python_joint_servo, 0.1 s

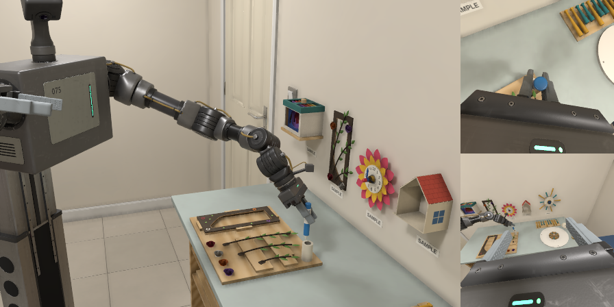R joints 0 74 61 136 -66 13 -76, 420 -404 605, 84 51 -19, 54 -83 15, 110. L joints 64 16 -60 49 -41 -39 -97, 800 200 160, 63 -4 -78, -6 -100 0, 17. Torso joints 868. Base. Camera 951 -979 770, -31 89 -33, 94 33 0
right.servo_j([0.007, 1.296, 1.066, 2.366, -1.149, 0.227, -1.326])
right.gripper.move(0.110)
left.servo_j([1.119, 0.282, -1.050, 0.861, -0.714, -0.676, -1.685])
left.gripper.move(0.017)
torso.move(0.868)
base.move(0.000, 0.000, 0.000)

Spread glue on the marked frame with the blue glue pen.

right.servo_j([0.009, 1.300, 1.068, 2.369, -1.149, 0.227, -1.320])
left.servo_j([1.051, 0.397, -0.993, 1.144, -0.835, -0.798, -1.550])
left.gripper.move(0.011)
